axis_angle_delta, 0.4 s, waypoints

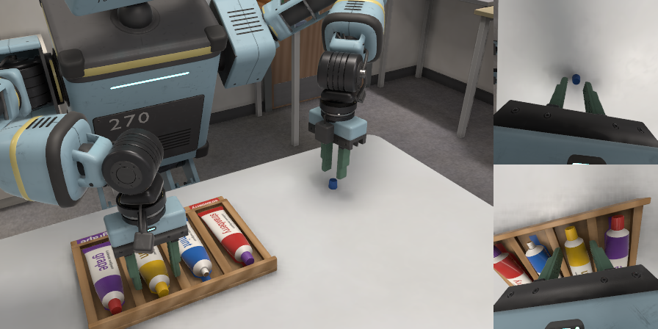R 554 -124 31, 0 0 -100, 0 -100 0, 52. L 446 287 45, 0 -1 -100, 98 21 0, 31. Base. Camera 1117 -204 553, -78 35 -51, 43 90 -5

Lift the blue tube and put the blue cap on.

right position: 0.0 1.1 2.8
left position: 0.0 0.0 -0.2; rotation: 0.71 0.70 -0.01 0.5
base: 0.0 0.0 0.0
